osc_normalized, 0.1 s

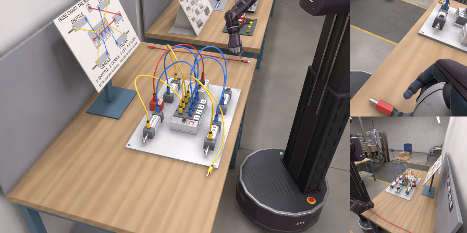R 211 -353 909, -39 16 -91, 50 86 -7, 12, tips 13 22 104, 13 56 105, 5 37 62, -8 34 55, -18 33 50. Base. Camera 903 1187 1839, -16 -75 -64, -98 21 -1

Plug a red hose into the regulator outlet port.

[-0.012, 0.005, -0.023, 0.000, 0.000, 0.000, 0.64, 0.000, -0.007, 0.000, -0.001, 0.012, 0.001, 0.000, 0.000, 0.000, 0.000, 0.000, 0.000, 0.000, 0.000, 0.000, 0.000, 0.000, 0.000]
